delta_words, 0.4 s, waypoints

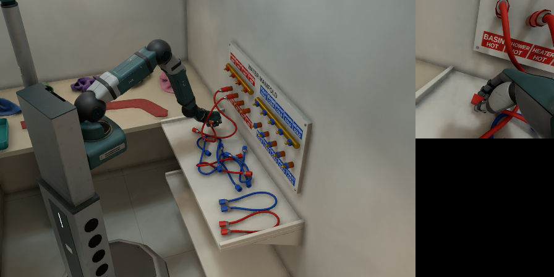R 16 1221 1780, -4 88 47, 98 -5 19, 15, tips 14 30 127, 23 61 128, 6 59 127. Base. Camera 2046, 0 59 81, 100 0 0

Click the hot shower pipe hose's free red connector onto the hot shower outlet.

R left 53 up 54 near 4 tipaway 9 cw 17 tipleft 18 close 14t501531489i498486496m499483491 B500500500
